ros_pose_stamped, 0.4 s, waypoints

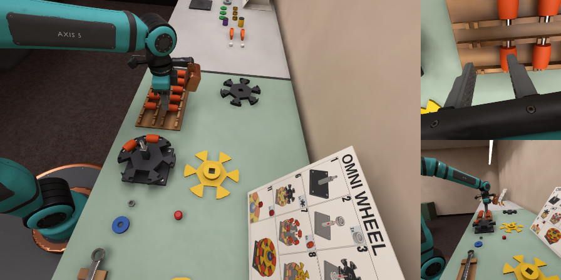R 456 275 80, 0 -1 -100, -8 100 -1, 42. Camera 590 -260 581, 3 60 -80, 100 2 5
pose: {position: {x: 0.4558, y: 0.2752, z: 0.0804}, orientation: {x: 0.039, y: -0.999, z: 0.004, w: 0.001}}
gripper: {position: 0.0415}

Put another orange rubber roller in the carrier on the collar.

pose: {position: {x: 0.4709, y: 0.3025, z: 0.0639}, orientation: {x: -0.036, y: -0.999, z: 0.002, w: 0.001}}
